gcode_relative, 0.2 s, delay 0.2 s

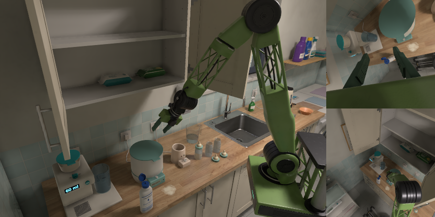R 688 26 446, 58 -6 -81, -67 -60 -43, 63. Camera 433 984 1045, 21 -88 -43, -97 -23 0

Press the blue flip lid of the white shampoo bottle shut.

G91 G1 X5.9 Y8.0 Z-34.7 A9.2 B6.5 C-8.0 S20.9
